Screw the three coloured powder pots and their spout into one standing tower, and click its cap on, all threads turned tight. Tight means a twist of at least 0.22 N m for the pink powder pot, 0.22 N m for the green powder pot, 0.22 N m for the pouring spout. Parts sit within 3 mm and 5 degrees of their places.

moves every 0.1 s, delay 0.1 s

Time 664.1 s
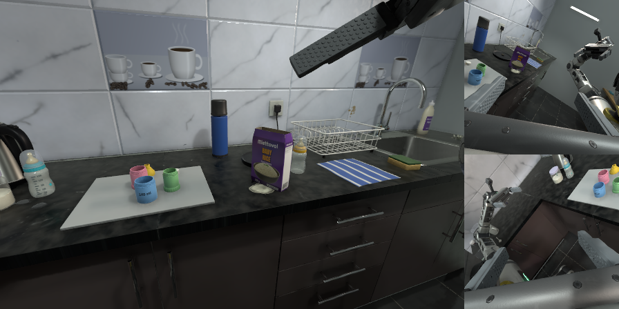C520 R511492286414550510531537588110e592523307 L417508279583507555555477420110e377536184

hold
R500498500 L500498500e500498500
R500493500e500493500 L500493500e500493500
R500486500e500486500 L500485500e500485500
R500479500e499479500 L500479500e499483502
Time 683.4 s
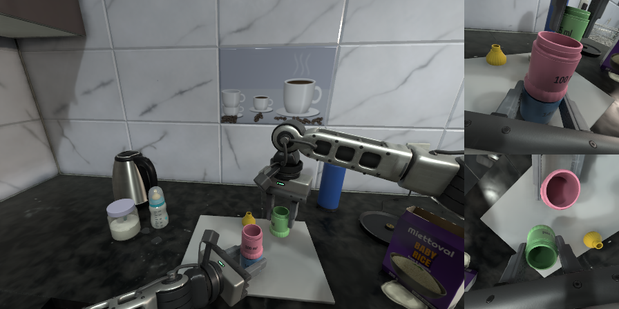C520 R530580347500600500411500545043e592537310 L515601341571526566568500427052e417575267

R487472493500443499500
R482478491500443499500
R477485489500443500500
R473493488500445500500
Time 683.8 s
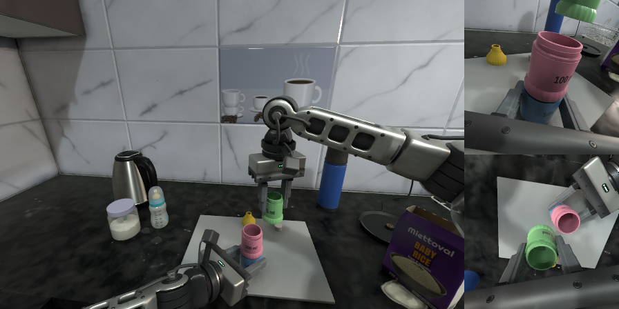C520 R522568343500600500411500454042e585533314 L515601341571526566568500427052e417575267

R472500487500450500500e482497508
R478505490500463500500
R487507494500477500500
R494506497500489500500
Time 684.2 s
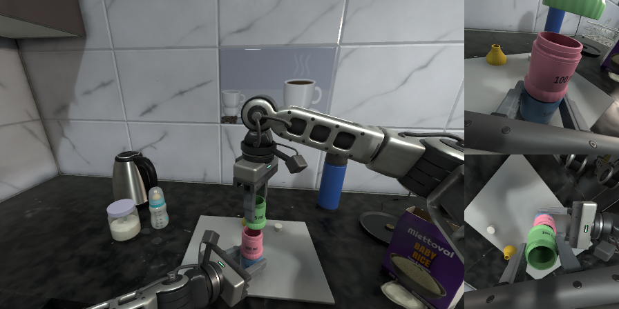C520 R514569339500600500447500415042e580532316 L516601341571526566568500427052e417575267

hold
hold
hold
R501505501499499500500
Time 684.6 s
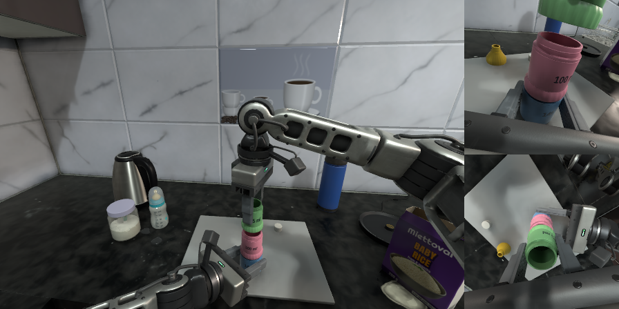C520 R513570339500600501452501412042e579533316 L515601341571526566568500427052e417575267

R501509501499498500500
R501511500500498500500
R500510500501498500500
R500509500
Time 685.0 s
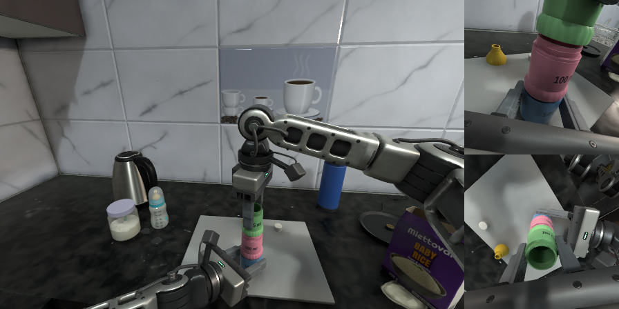C520 R513574339500600500454500411042e579534316 L515601341571526566568500427052e417575267

R500507501
R501505501500500500500
hold
hold
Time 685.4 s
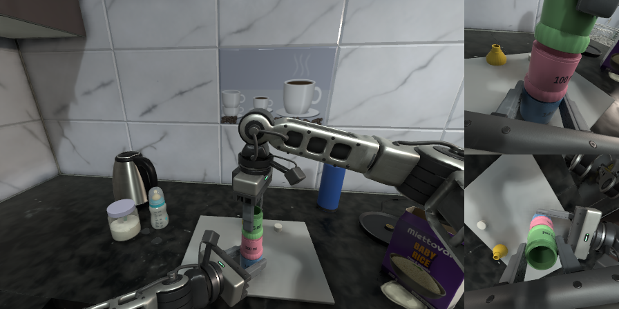C520 R513575339500600500455500411042e580535316 L515601342571526566568500427052e417575267

R500505501500519500500
R500505501500540500500
R500505501500552500500
R500505501500557500500
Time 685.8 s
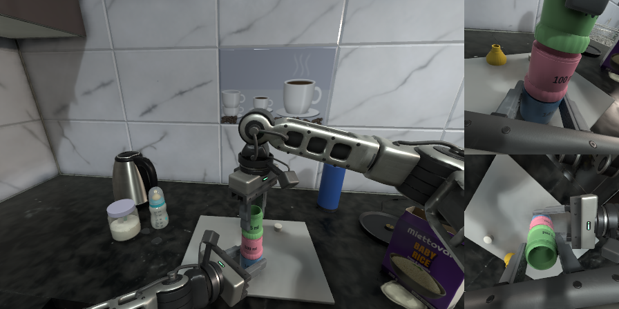C520 R513575339500600500420500441042e580535317 L515601342571526566568500427052e417576267

R500505501500560500500e502498499
R500505501500561500500e501495499
R500505501500561500500
R500505501500560500500
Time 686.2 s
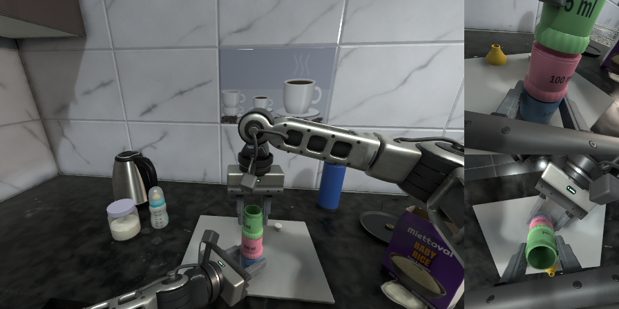C520 R513575339500600500401500513042e580534316 L515601342571526566568500427052e417575267

R501505500500560500500
R501505500500560500500
R500504501500560500500
R500504501500561500500
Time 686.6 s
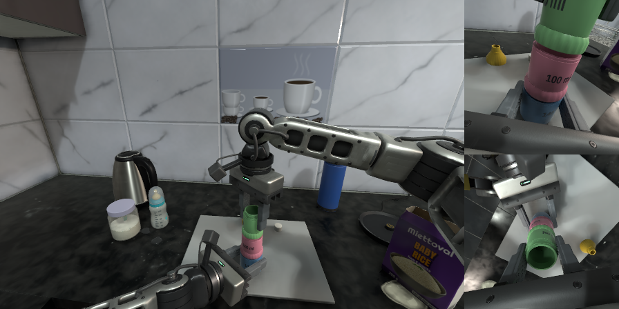C520 R513575339500600500455500589042e580533316 L515601342571526566568500427052e417575267

R500504500500561500500e502497499
R500504500500560500500e502497499
R500504500500560500500e502497499
R500504501500560500500e502498499
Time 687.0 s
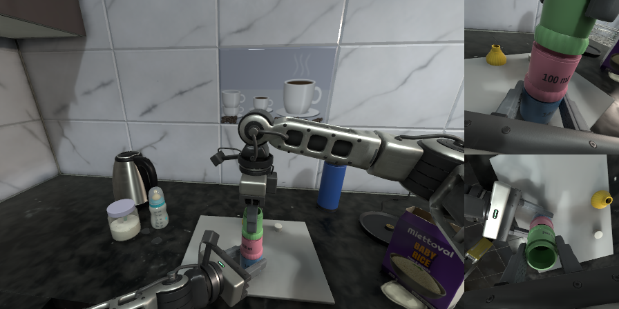C520 R513575339500600500540500592042e580532316 L515601341571526566568500427052e417576267

R500504501500561500500e502499499
R500504501500561500500e502499499
R500504500500560500500e501497499
R500503500500560500500
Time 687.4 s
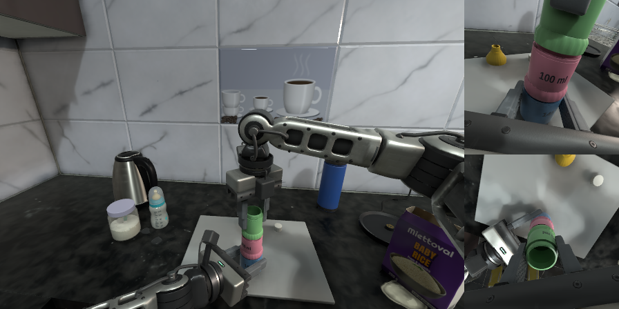C520 R513575339500600500592500538042e580531316 L515601342571526566568500427052e417576267

R500503500500560500500
R500503501500561500500
R500503501500561500500
R500503500500560500500
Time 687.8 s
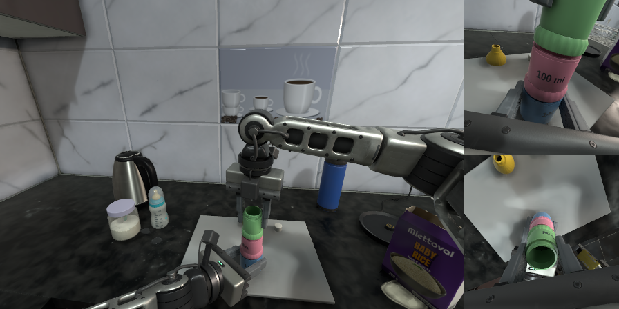C520 R513575339500600500589500454042e581530315 L515601342571526566568500427052e417576267

R500503500500560500500
R500503501500559500500e500494499
R500503501500552500500
R500502500500542500500
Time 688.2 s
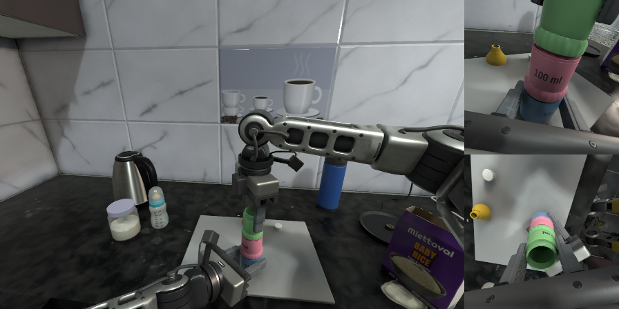C520 R513576339500600500524500403042e581529315 L515601342571526566568500427052e417576267

R500502500500525500500
hold
hold
hold
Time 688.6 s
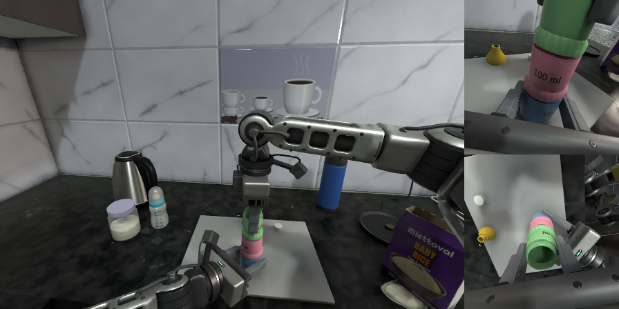C520 R513576339500600500494500400042e581528315 L515601341571526566568500427052e417576267

R500502501500500500523
hold
R500502500
hold
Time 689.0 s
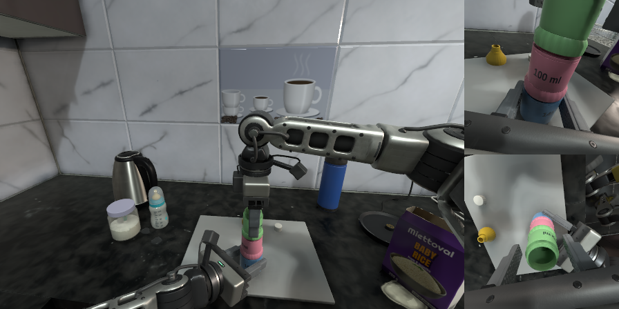C520 R513576339500600500494500400065e581528315 L515601341571526566568500427052e417576267

R500495500500496500500
R500487500500490500500
R500473501500478500500
R500456501500464500500
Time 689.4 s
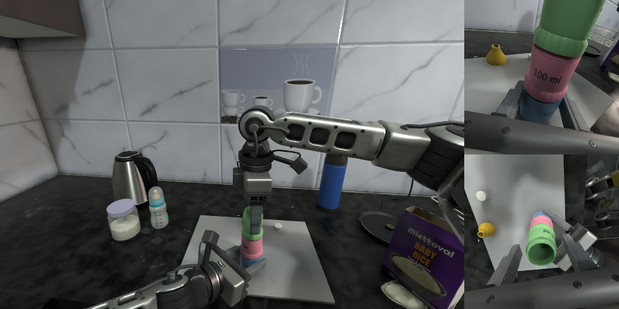C520 R513572339500600500505500400065e581527315 L515601341571526566568500427052e417576267

R500454507500453500500
R501467519500447500500
R502489532500445499500
R502511543500448499500
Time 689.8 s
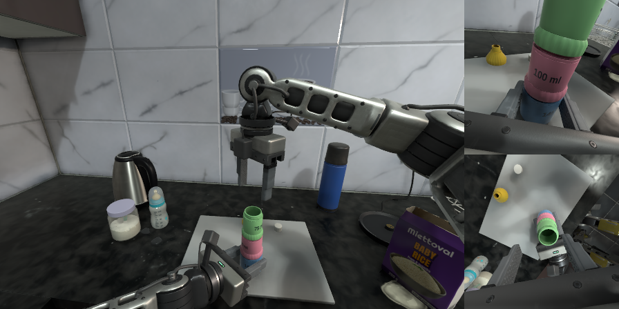C520 R513556346500600500575500434065e575523316 L515601341571526566568500427052e417576267

R502525549500450500500
R502530550501452500500
R503531548501452500500
R502537543501449500500
